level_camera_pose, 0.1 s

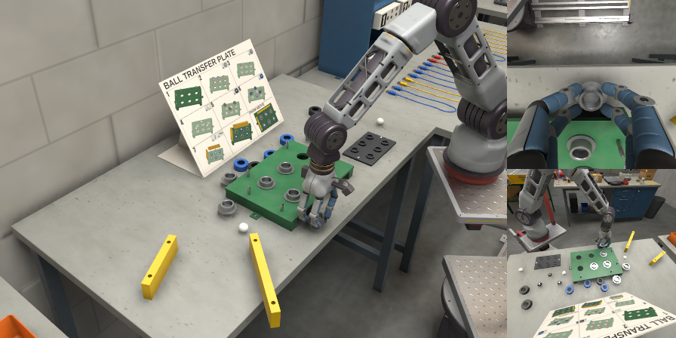R 172 859 994, 0 100 0, -62 0 -79, 29, tips 18 -21 147, 18 23 147, -18 21 147, -18 -24 147. Base. Camera 892, 1 58 81, 100 -1 0
R543715499500600500438500421029t500500500i500500500m500500500r500500500 B500500500

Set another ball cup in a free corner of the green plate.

R543715499500600500438501421035t500495500i500502500m500498500r500506500
